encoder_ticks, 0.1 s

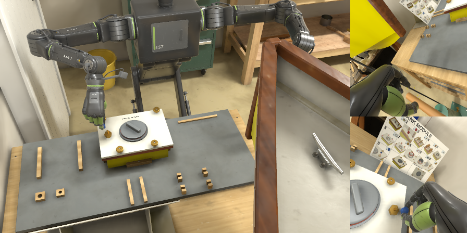R joints 111 79 -105 124 64 -74 64, 445 -344 176, 0 0 -100, 97 -26 0, 4, tips 15 33 124, 16 59 125, 7 45 62, -10 43 56, -22 42 51. L joints 116 79 -110 98 108 -59 -21, 476 377 192, 1 0 -100, -80 60 -1, 22, tips 15 -21 124, 15 -73 125, 7 -43 74, -10 -40 66, -21 -39 60. Torso joints 374. Base. Camera 1373 -308 1095, -69 18 -70, 25 97 1
3307,2942,859,3461,2773,1201,2780,4,15,33,124,16,59,125,7,45,62,-10,43,56,-22,42,51,3365,2943,798,3163,3279,1375,1810,22,15,-21,124,15,-73,125,7,-43,74,-10,-40,66,-21,-39,60,374,0,0,2048

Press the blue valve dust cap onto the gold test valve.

3300,2931,860,3443,2796,1216,2782,0,16,41,122,17,52,123,7,45,62,-10,42,56,-22,42,51,3365,2943,798,3162,3279,1375,1809,22,15,-20,124,15,-73,125,7,-43,74,-10,-41,65,-21,-39,60,374,0,0,2048
